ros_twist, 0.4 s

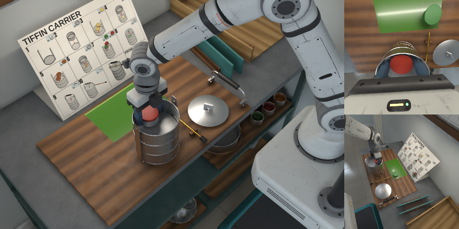R 458 329 154, 0 0 -100, -1 -100 0, 62. Base. Camera -125 806 1105, 44 -43 -79, -70 -71 0

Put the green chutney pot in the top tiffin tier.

twist: {linear: {x: 0.002, y: -0.005, z: 0.122}, angular: {x: 0.00, y: 0.00, z: 0.00}}
gripper: {position: 0.068}
cmd_vel: {linear: {x: 0.000, y: 0.000}, angular: {z: 0.000}}
